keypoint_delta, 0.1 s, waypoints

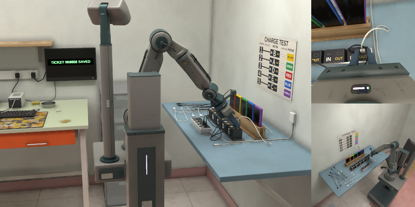R 405 588 1841, 63 77 12, 18 0 -98, 24. Base. Camera 670, 0 25 97, 100 0 0

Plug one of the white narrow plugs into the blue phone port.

R487481497498502502498503502 B500500500
